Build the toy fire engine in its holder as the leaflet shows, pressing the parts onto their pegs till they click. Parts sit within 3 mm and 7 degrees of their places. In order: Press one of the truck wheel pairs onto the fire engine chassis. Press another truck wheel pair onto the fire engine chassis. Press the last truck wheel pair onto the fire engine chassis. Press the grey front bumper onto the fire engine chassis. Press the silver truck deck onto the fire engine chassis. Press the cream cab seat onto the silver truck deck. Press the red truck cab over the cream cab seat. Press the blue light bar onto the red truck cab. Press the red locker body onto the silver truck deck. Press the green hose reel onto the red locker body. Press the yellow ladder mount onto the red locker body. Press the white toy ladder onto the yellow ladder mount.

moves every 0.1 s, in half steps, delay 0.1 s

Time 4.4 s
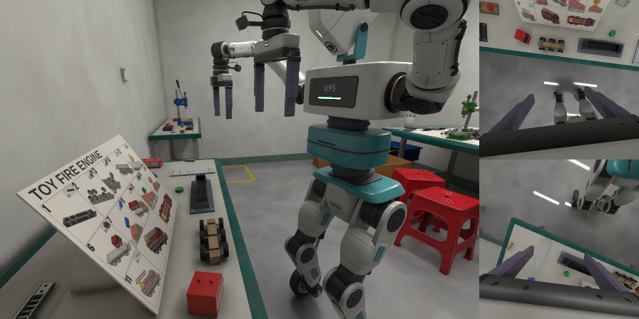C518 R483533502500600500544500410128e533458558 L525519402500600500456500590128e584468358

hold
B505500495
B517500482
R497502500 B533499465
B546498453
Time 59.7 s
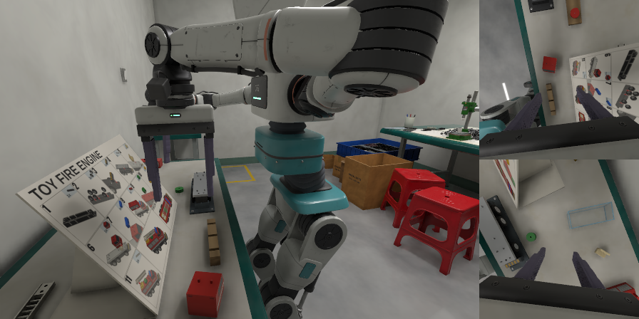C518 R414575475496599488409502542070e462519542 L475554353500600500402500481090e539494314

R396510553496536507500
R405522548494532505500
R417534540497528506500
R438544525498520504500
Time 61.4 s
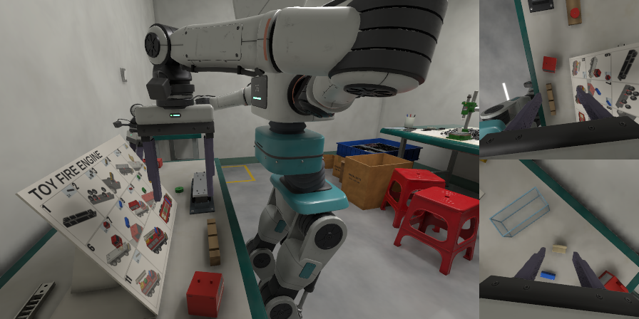C518 R381593490486598486431501572070e458524530 L475554353500600500402500481090e539494314

R493538496501498501500
R494530497
R496518496
R499508499
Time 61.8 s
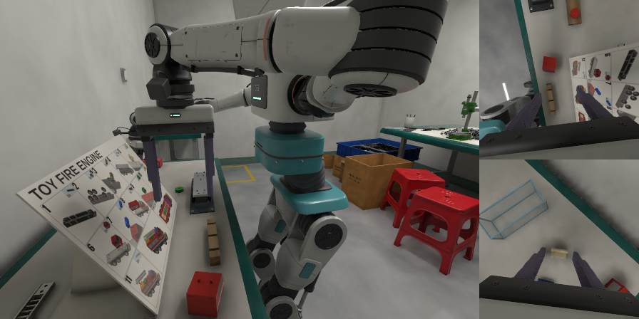C518 R380600489486598486430500572070e458526527 L475554353500600500402500481090e539494314

hold
hold
R500500500500500500460
R500500500500500500460
R500500500500500500460
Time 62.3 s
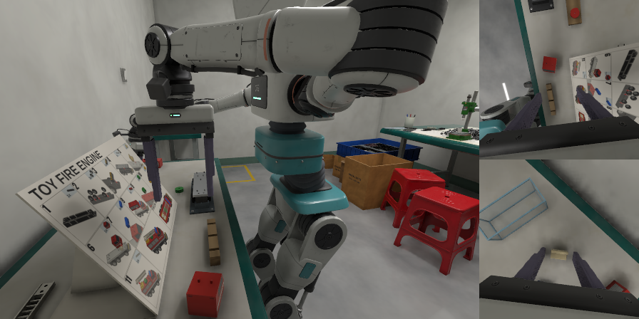C518 R380601489486598487430500572070e458527527 L475554353500600500402500481090e539494314

R500500500500500500460
R500500500500500500461
hold
R500498500
R500492500
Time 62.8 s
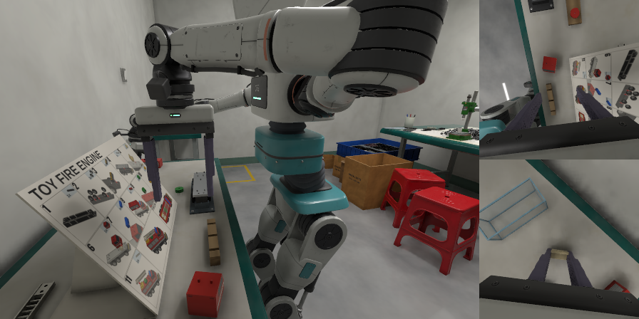C518 R380601489486598487430500572040e458527527 L475554353500600500402500481090e539494314

R500480500
R504458502
R511440503500498500500
R527428497500490500500
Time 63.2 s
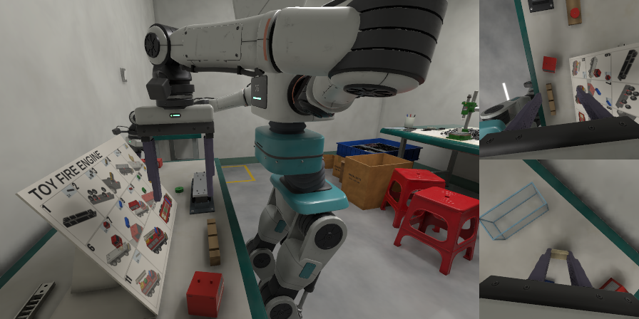C518 R380596489486598487430500572040e458525529 L475554353500600500402500481090e539494314

R546426490499484499500
R570432481499476499500
R590446470499466499500
R602462465500462497500
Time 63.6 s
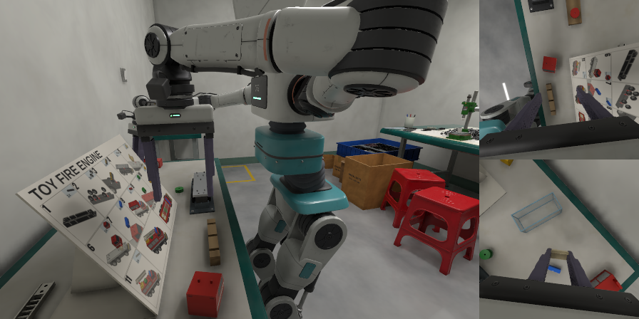C518 R392579486487598484420499560040e462519542 L475554353500600500402500481090e539494314

R609478461500462497500
R613492460500462497500
R616500460500460497500
R616502460500460497500
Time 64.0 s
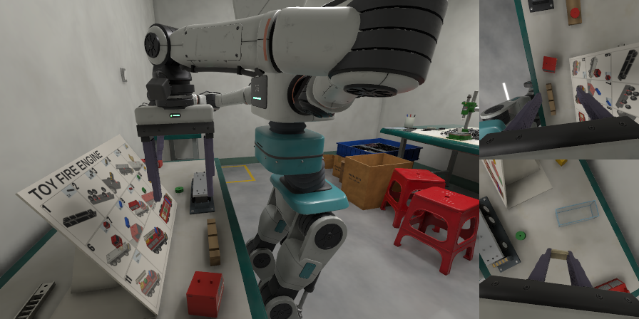C518 R413574479491598482408499538040e466519549 L475554353500600500402500481090e539494314

R616502460500462497500
R616502460499462496500
R613502460499462496500
R607504462499462499500
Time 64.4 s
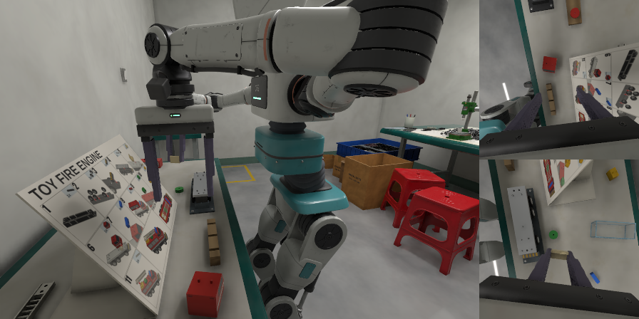C518 R442574469498598480400499506040e468521552 L475554353500600500402500481090e539494314

R597510466499466499500
R570520475500476497500e495508491
R544528483500486497500
R522528491499492499500
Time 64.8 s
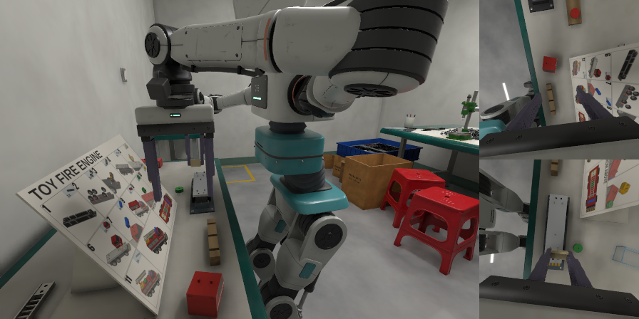C518 R459577463502598480401499486040e467523550 L475554353500600500402500481090e539494314

R507522499
R500512500
hold
hold
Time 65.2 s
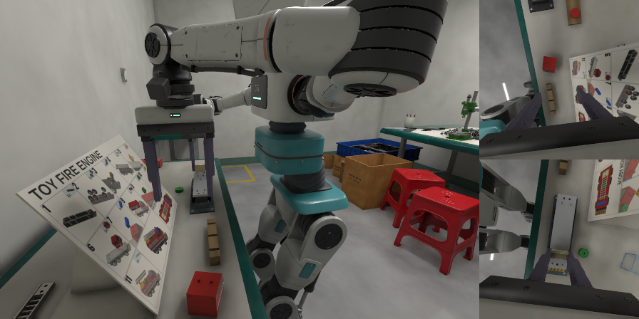C518 R462581462504598480402500482040e468525550 L475554353500600500402500481090e539494314

hold
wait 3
R500504500
R500510500
R501514499503500500500
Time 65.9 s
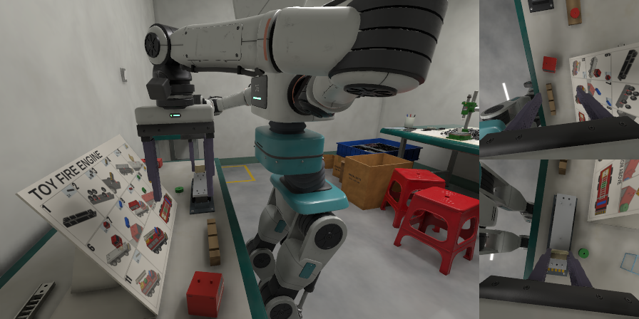C518 R462582462504598480402500482040e468525550 L475554353500600500402500481090e539494314

R501516499
R500516500
R500516500
R500520500
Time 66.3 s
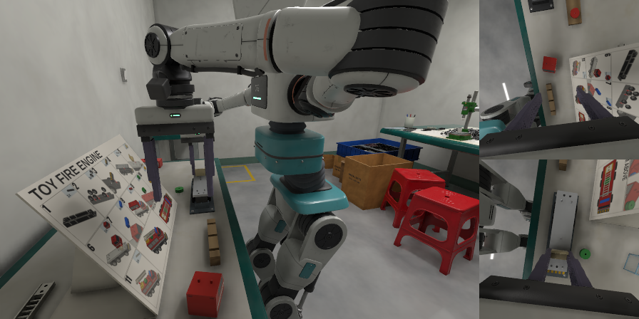C518 R462585462504598481402500482040e468526549 L475554353500600500402500481090e539494314

R500522500
R500528500500500500500
R500532500
hold
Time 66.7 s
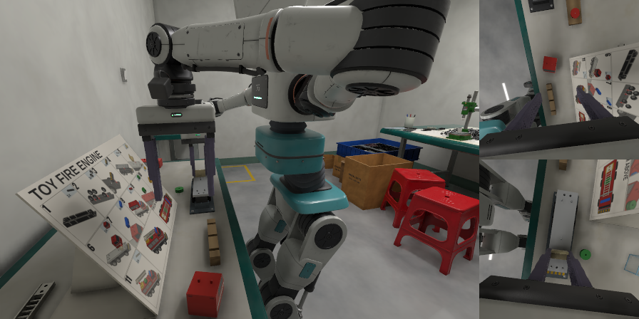C518 R462586462503598480402500482040e468527549 L476554353500600500402500481090e539493314

hold
R500520500
R500512500
R500510500
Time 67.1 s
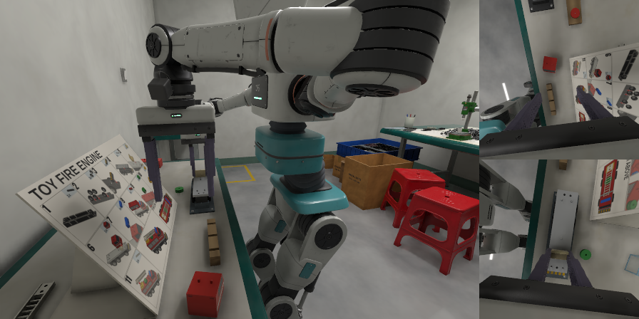C518 R462586462503598481402500482040e468527549 L475554353500600500402500481090e539494314

hold
hold
hold
R500504500500500500524 L506512492500506500494
R500500500 L512528481500512500500
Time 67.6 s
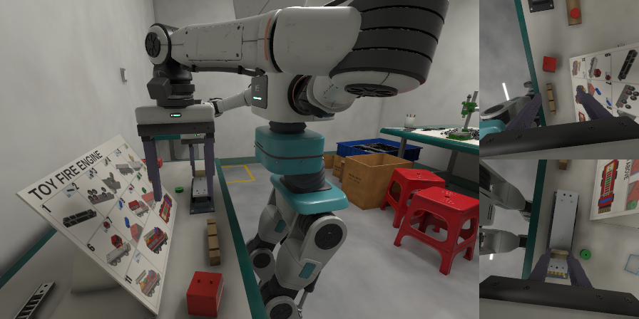C518 R462586462503598480402500482040e468527549 L476555352500600500401500483090e540494314

L522552465500518500500
L534570454500526500500
L537584449500528500500
R500498500 L535588450500528500500
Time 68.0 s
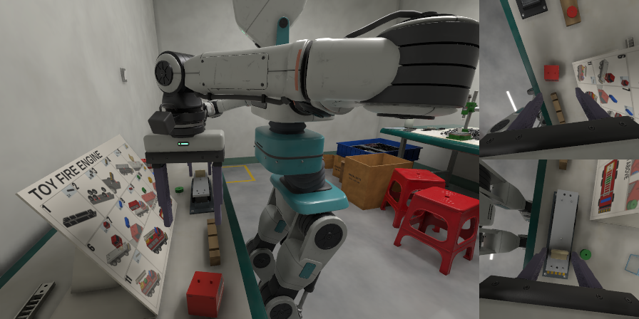C518 R462586462503598481402500482064e468527549 L482570343500600500400500501084e551502312

R500492500 L527582464500522500500
R499482501 L515568478500512500500
R498466507 L506546489499506501500
R497450517501500499500 L503528497
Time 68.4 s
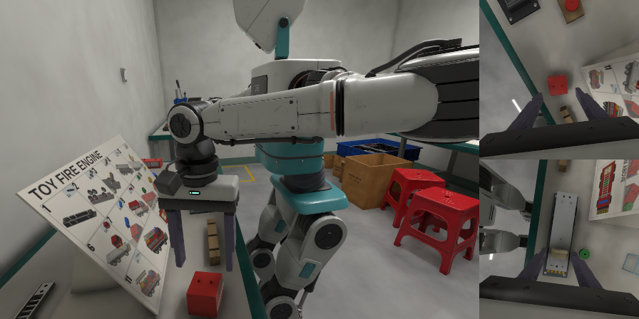C518 R462582463503598480402500482064e468525550 L486585337500600500401500513084e556506312

R490442534503500500500 L500512500
R484444553506500500500
R479450574508500500500 L500500500
R473458588510500502500
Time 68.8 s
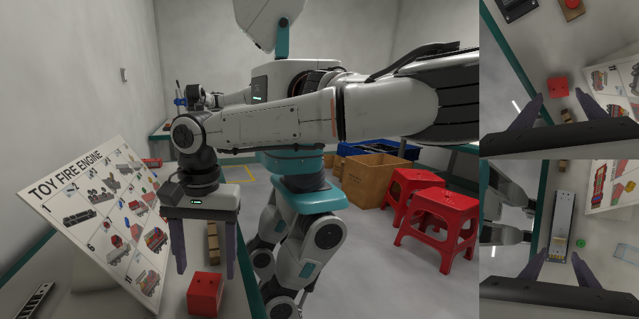C518 R459571471503599483402500482064e469520554 L486586337500600500401500513084e556506312

R470464597513500502500
R470464600513500502500
R470464600513500502500
R470464600511500500500
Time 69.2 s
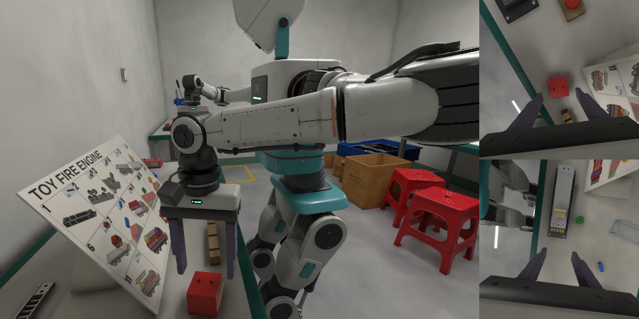C518 R453562493501600491402500482064e478514565 L486586337500600500401500513084e556506312

R470466591510500502500
R475472578510500502500
R483480557508500500500
R489488535506500500500
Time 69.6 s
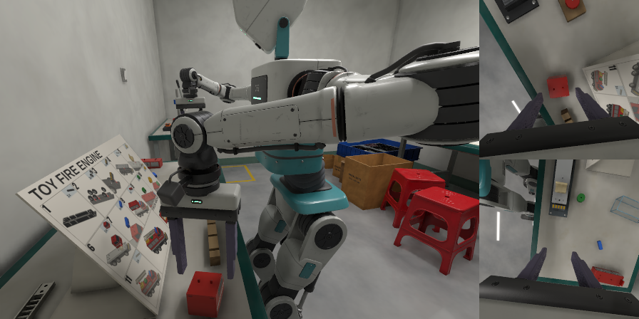C518 R447555512501600498402500482064e486510572 L487586337500600500401500513084e556506312

R494494517504500502500
hold
R500500500
hold
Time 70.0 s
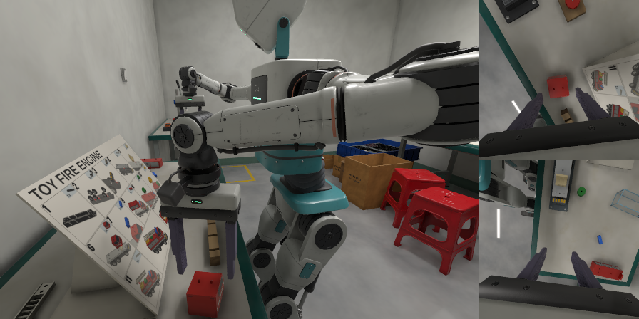C518 R446554515500600500402500482064e488509573 L486586337500600500401500513084e556506312

hold
L500506500
L500514500
L500526500
L500536500501498499500
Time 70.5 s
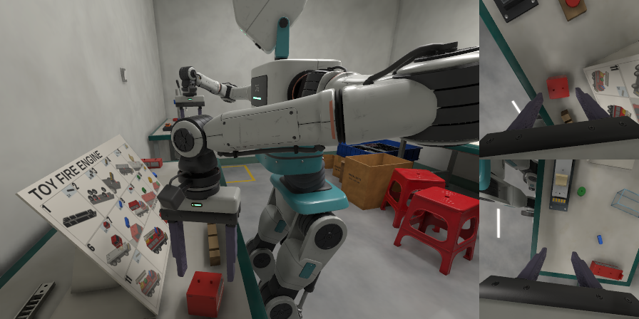C518 R446554515500600500402500482064e488509573 L486588337500600500401500513084e556506312

L500540500
L500538500
L500530500
L500518500
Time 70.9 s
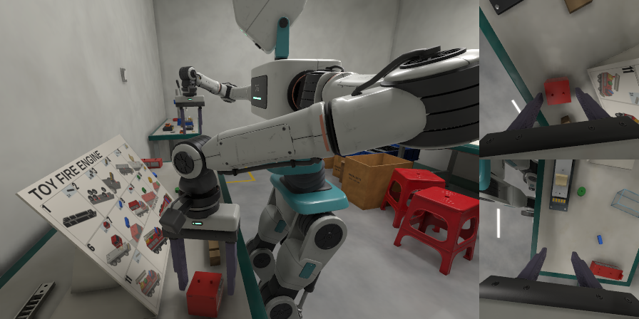C518 R446554515500600500402500482064e488509573 L486597337501600500401501512084e554507312

L500508500
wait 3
L500500500500500500460
L500500500500500500460
L500500500500500500460
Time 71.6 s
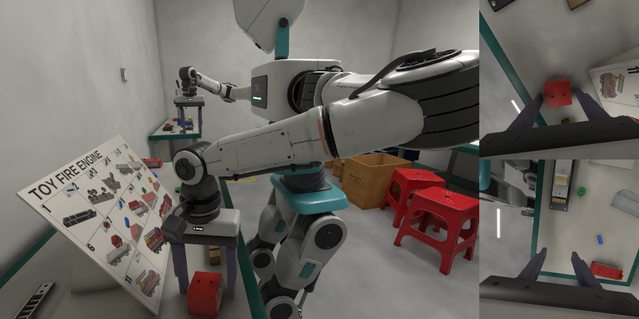C518 R446554515500600500402500482064e488509573 L486599337500600500401500512084e553507312

hold
L500500500500500500460
L500500500500500500490
R497500506 L500494500500500500490
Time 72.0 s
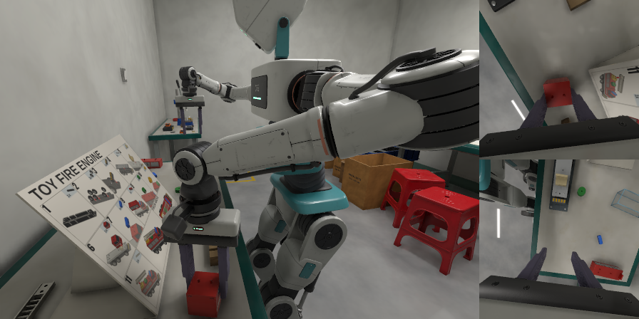C518 R446554515500600500402500482064e488509573 L486599337500600500401500512053e553507312

R492500515 L500486500500500500490
R483500535 L500468503
R471500554 L498446507
R464500570 L495430518500498500500
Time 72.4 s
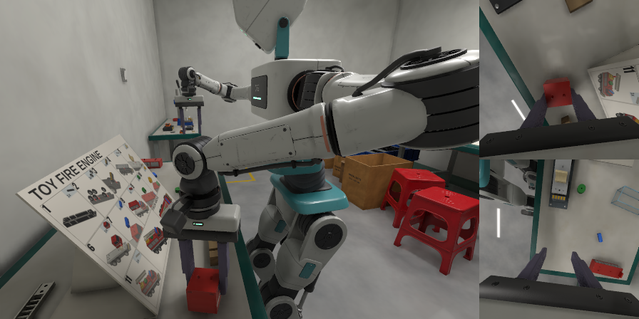C518 R444554519500600500402500482064e489509574 L487595337500600500401500512053e554507312

R459500579e522490515 L493422539500496500500
R459502579e511490509 L487426565500496500500e463474502
R460500574 L482440589500494500500
R468502560 L480456604500492497500
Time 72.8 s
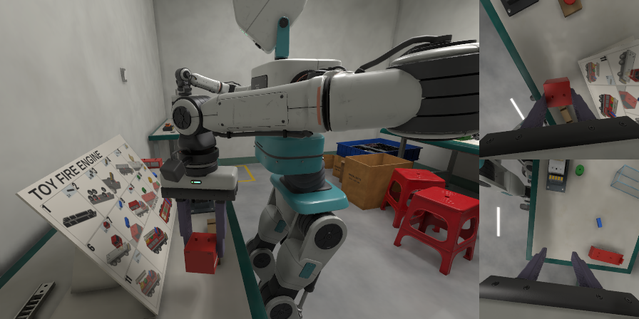C518 R434554538501600500402501482064e494508577 L484577348499600500400499509053e548502312

R480500540 L478474614501492499500
R488500522 L477486618501492501500e397460528
L476492621501492501500
L476494624503492500500
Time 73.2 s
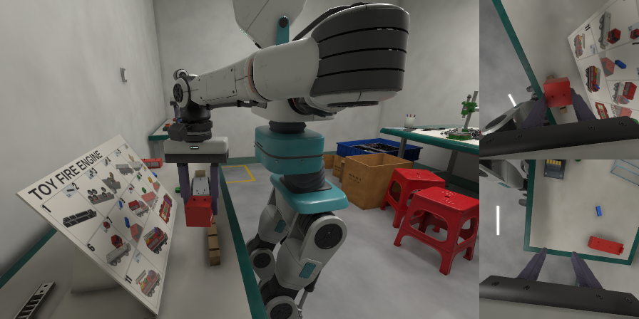C518 R430554545500600500402500482064e494508577 L480572370500600499400500504053e530495316

L476496624503492500500
L475496622503492500500e394476577
R500500500 L475496622503492500500e402478589
L475496622501492501500e412486593
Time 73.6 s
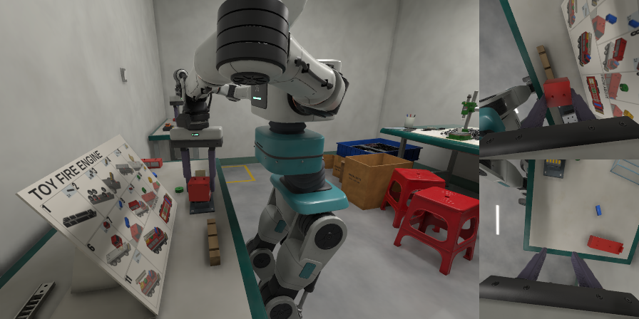C518 R430554545500600500402500482064e494508577 L475571398501600499400501498053e505489331

L475496622501492501500e422490601
L474496624503492503500e433492607
L474496624504492502500e446494606
L474494621503492500500e456500610
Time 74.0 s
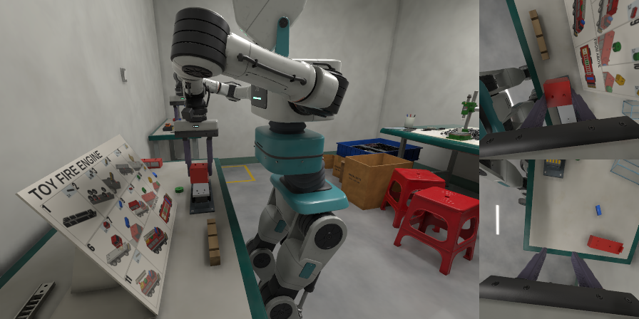C518 R430554545500600501402500482064e494508577 L469570428500600499400500491053e483486360

L474494621501492501500
L474496618501492501500
L475498611501492501500
L479508591503494503500
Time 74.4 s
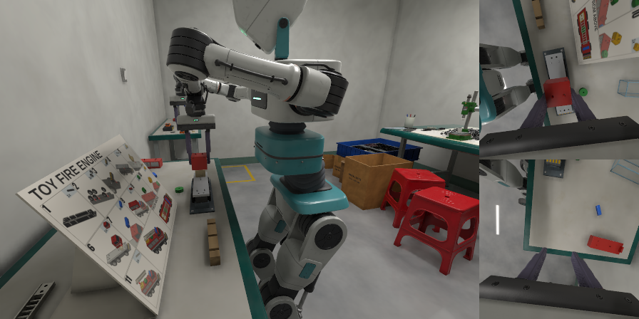C518 R430554545500600501402500482064e494508577 L464569455501600499401501485053e477487386

L482520563503496503500
L489526535
L494524514
L497518503
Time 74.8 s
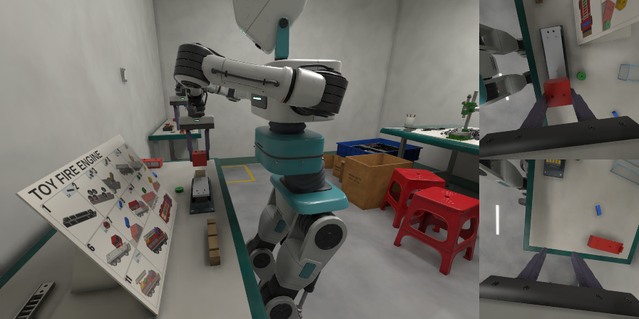C518 R430554545500600500402500482064e494508577 L461572467500600499402500482053e477490395

hold
hold
hold
hold
hold
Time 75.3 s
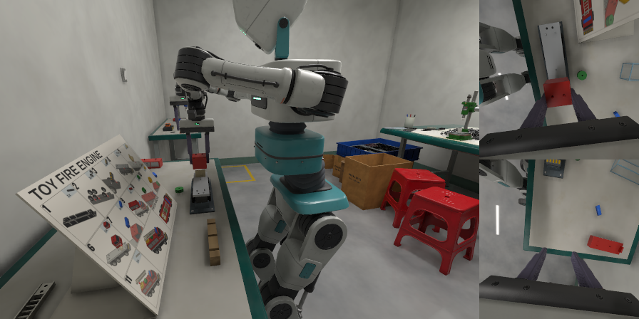C518 R430554545500600500402500482064e494508577 L461575467500600500402500482053e476492395

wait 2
L499506499500498500500
L499514499
L500522500
L500530500
L500530500
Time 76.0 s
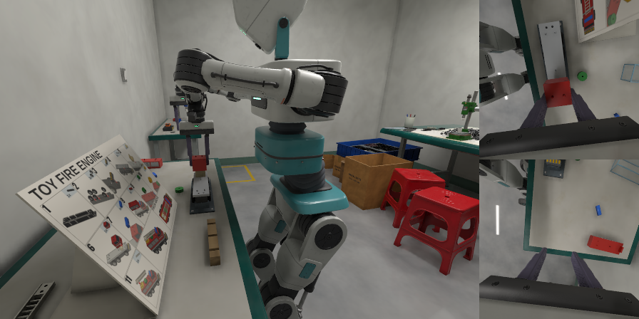C518 R430554545500600500402500482064e494508577 L461577467500600500402500481053e476493395

L500524500
L500520500
L500520500
L500522500
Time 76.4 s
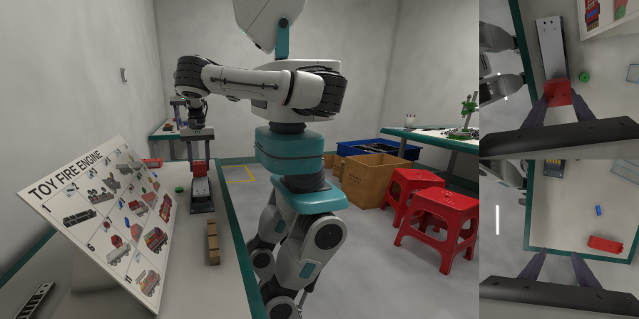C518 R430554545500600500402500482064e494508577 L461583467500600500402500481053e476496396

L500526500
L500532500
L500538500
hold
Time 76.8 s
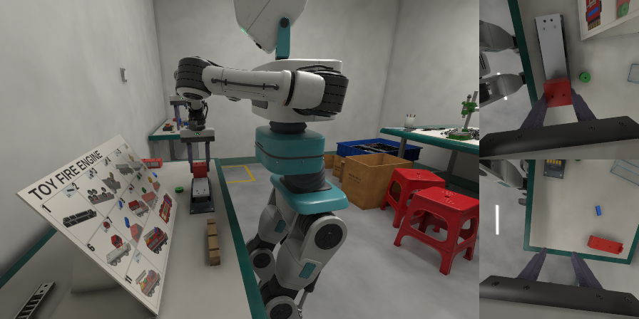C518 R430554545500600500402500482064e494508577 L461584467500600500402500481053e476497396

L500534500
L500524500
L500512500
L500510500
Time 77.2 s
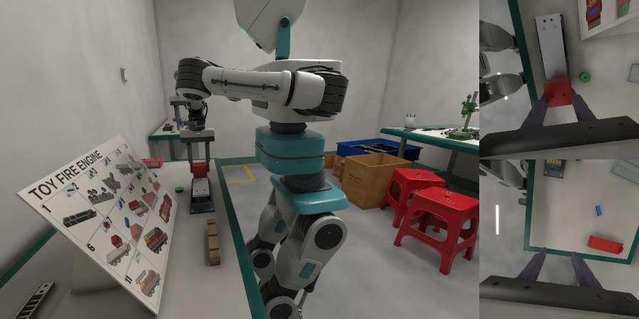C518 R430554545500600500402500482064e494508577 L461584467500600500402500481053e476497396

hold
hold
hold
R490508490497508500511 L499506499497500500524
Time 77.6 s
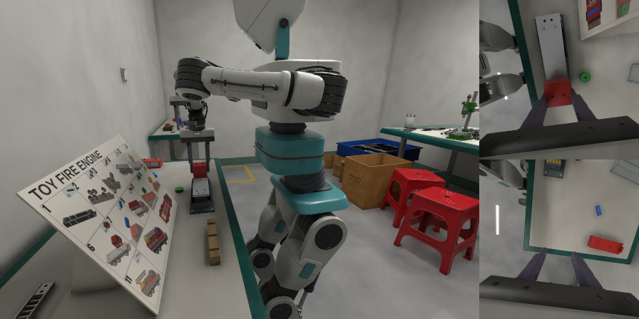C518 R430554545500600500402500482064e494508577 L461584467500600500402500481053e476497396

R481514477497516500500 L499502499
R470524459500528500500 L499500499
R461534441501542499500
R451542428500550500500 L500500500500500500500
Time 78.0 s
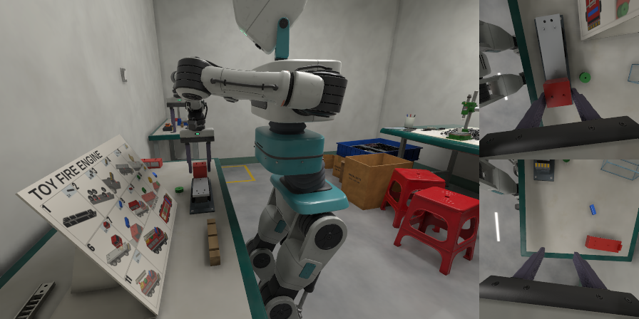C518 R426557540500600499400500494075e490510574 L461584467500600499402500481074e476497396

R444546420501554501500e438510451 L500498500
R445546418501556501500e441514446 L500492500
R443544419500556503500e444522440 L500482497
R443548419499558501500e445524433 L502466490
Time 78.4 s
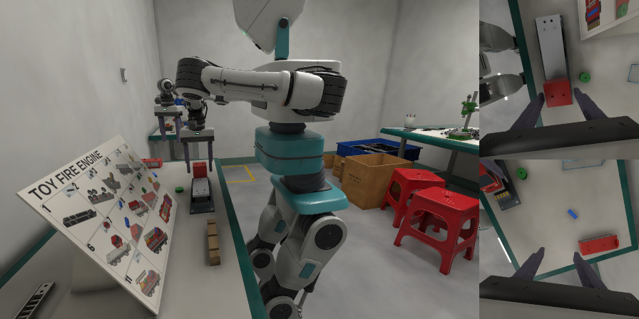C518 R415567523500600500406500535075e476513563 L461583467500600499402500481077e476496396

R444548420499556501500e448520430 L504456475
R450548426500550503500 L504456449
R458548441500542503500 L509462425
R473550460499528501500 L513470406
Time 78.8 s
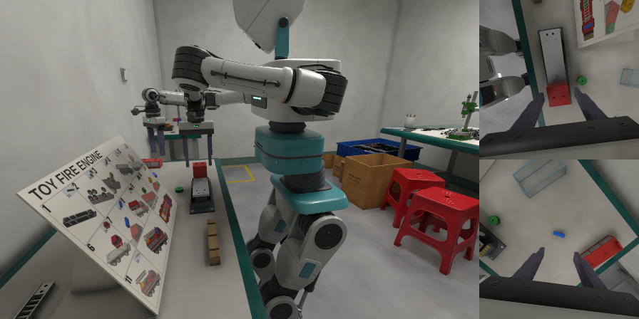C518 R403577506500600500428500570075e464518547 L461575461500600500402500481077e476491389

R485550478499516501500 L515478393
R492538491 L515480387
R499524499 L515482384e540482397
R500510500 L513482386e548484400
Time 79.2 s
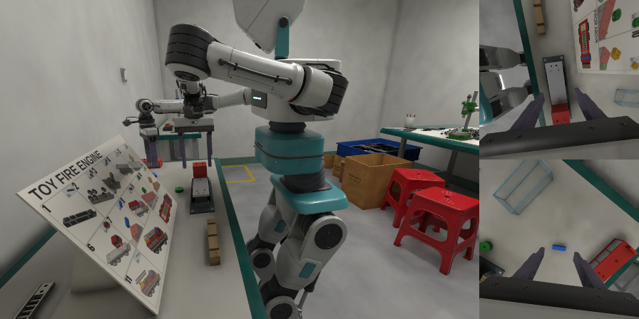C518 R399588500500600500440501580075e462522540 L464569438500600500402500481077e481486366

L513482386e555492401
L515482384e564498404
L515482384e572502410
L513480386e578506416
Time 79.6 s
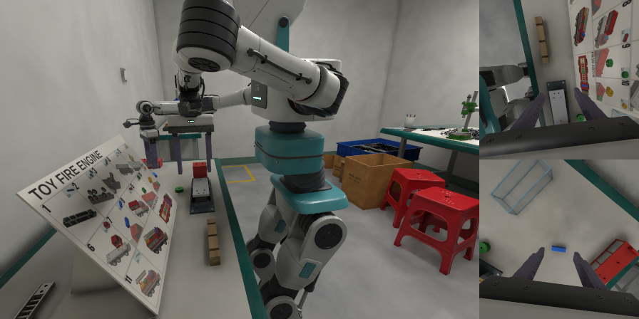C518 R399589500500600499439500579075e462522541 L468564410500600500402500481077e498484338

L513480386e583508425
L513482386
L513482386
L512480384
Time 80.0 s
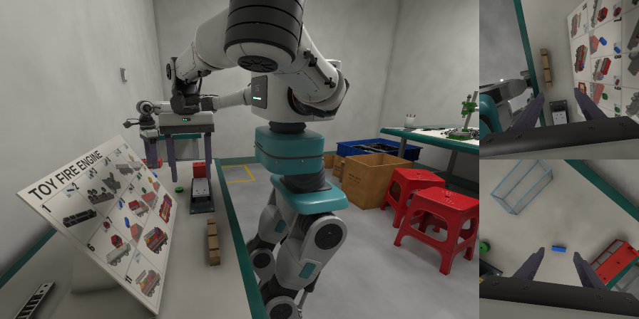C518 R399589500500600499439500579075e462522541 L471560384500600500402500481077e518488322

L512480387
L512482396
L511484407
L506488431e541508489
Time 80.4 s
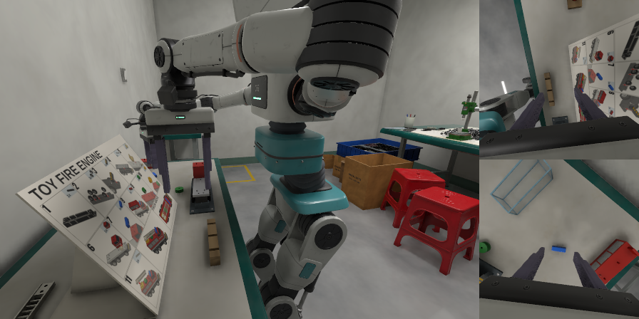C518 R399589500500600499439500579075e462522541 L474556363500600500402500481077e532492316

L504494458
L501498480
hold
hold
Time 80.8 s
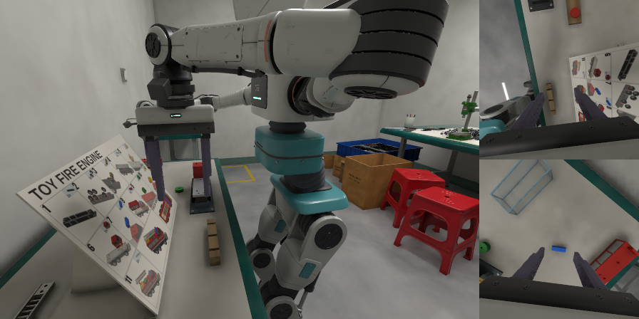C518 R399589500500600499439500579075e462522541 L475554353500600500402500481077e539494314

L500500500
hold
hold
R500506500
R500514500
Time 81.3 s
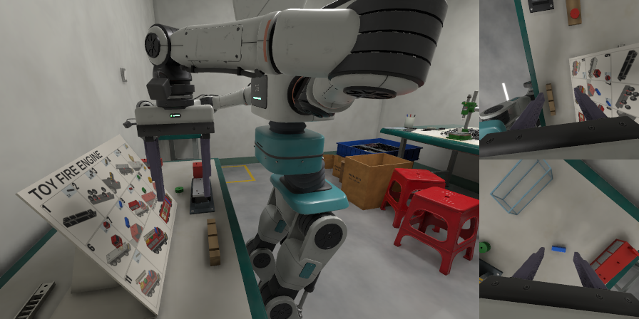C518 R399589500500600499439500579075e462522541 L475554353500600499402500481077e539494314

R500528500
R500536500503502500500
R501540501
R503538500
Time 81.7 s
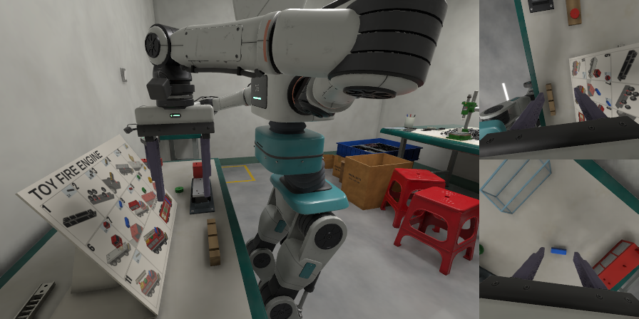C518 R399595500500600501440499580075e462524540 L475554353500600499402500481077e539494314

R501530501
R500518500
hold
R500502500
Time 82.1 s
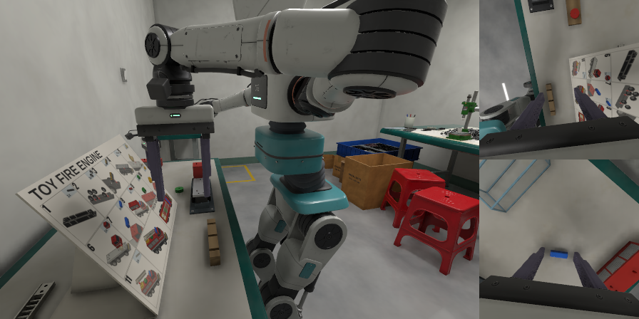C518 R399601500500600501440499580075e462527539 L475554353500600499402500481077e539494314

hold
hold
R500500500500500500460
R500500500500500500460
R500500500500500500460
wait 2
R500500500500500500460
